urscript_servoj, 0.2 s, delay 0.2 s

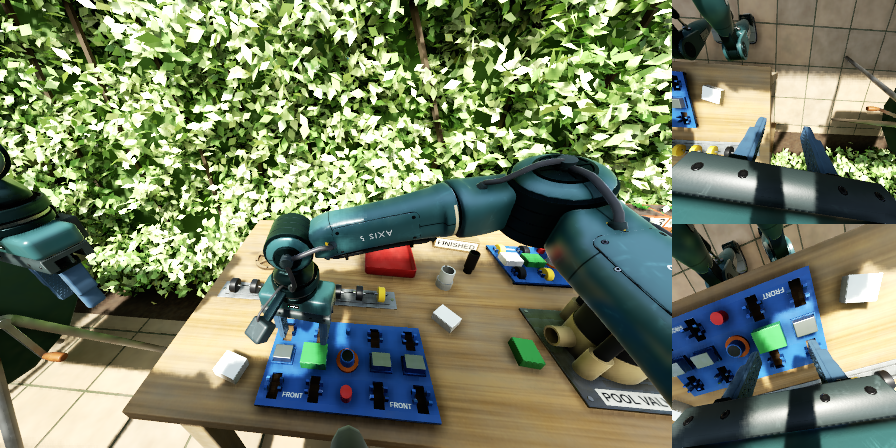R joints 102 2 -103 98 -80 76 -78, 356 74 75, 1 0 -100, 14 99 0, 65. L joints 122 87 -100 118 102 -109 20, 331 403 193, -1 0 -100, 21 98 0, 49. Torso joints 291. Base. Camera 119 4 461, 85 4 -53, 5 -100 0
servoj([1.7889, 0.0306, -1.7896, 1.7149, -1.3903, 1.3346, -1.3639]) # right
rq_move(104) # right
servoj([2.1308, 1.5180, -1.7516, 2.0520, 1.7807, -1.8982, 0.3541]) # left
rq_move(142) # left
set_torso([0.291])
set_base([0.000, 0.000, 0.0000])

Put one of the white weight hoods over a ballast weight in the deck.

servoj([1.8324, 0.3107, -1.8260, 1.8713, -1.3849, 1.3331, -1.2766]) # right
set_base([0.000, 0.000, -0.0001])
